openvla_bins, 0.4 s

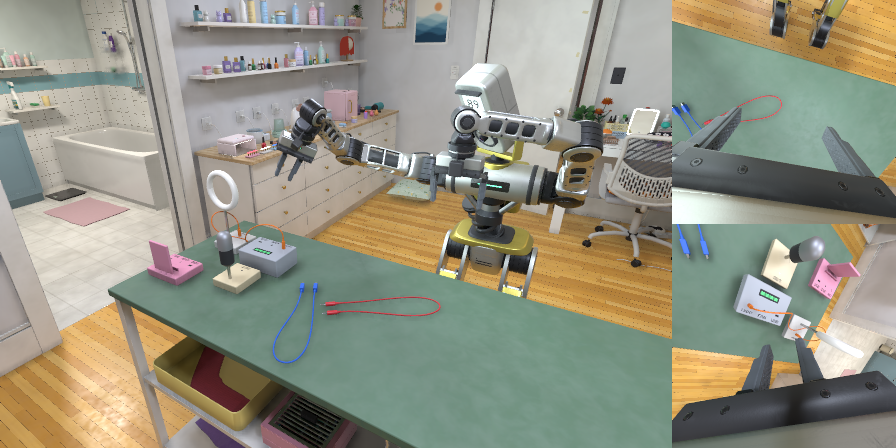R -158 -152 1215, -45 77 45, -89 -33 -33, 32. L 316 -63 1049, 2 91 42, 86 20 -47, 110. Base. Camera 1485, -2 -91 -42

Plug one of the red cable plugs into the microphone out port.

156 146 100 88 164 148 73 128 128 128 128 128 128 255 128 128 128
